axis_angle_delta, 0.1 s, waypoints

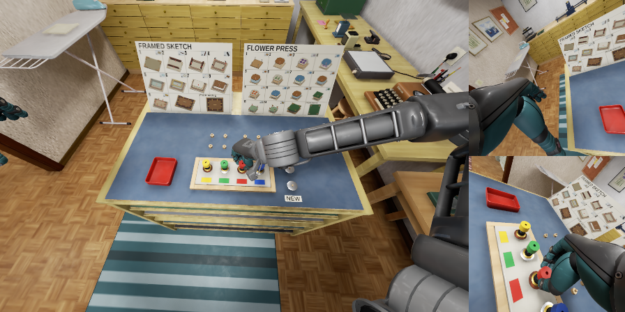R 460 -166 945, -1 -1 -100, 97 26 -1, 19, tips 15 29 124, 24 62 125, 6 63 125, -10 43 55. L 560 272 1213, 0 0 -100, -100 0 0, 96, tips 15 12 123, 21 -106 124, 4 -106 125, -13 -107 122. Base. Head -24 58. Camera 223 -28 1431, 49 -22 -85, -41 -91 0

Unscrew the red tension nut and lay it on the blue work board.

right position: -0.1 0.0 0.0; rotation: 0.02 0.00 1.00 24.6; gripper: 0.5; thumb: 0.1 1.9 -0.6; index: -0.2 -0.8 -0.3; middle: 0.0 -0.9 -0.4; ring: 0.0 0.0 0.0
left position: 0.0 0.0 0.0
base: 0.0 0.0 0.0
head: 0.4 -0.1
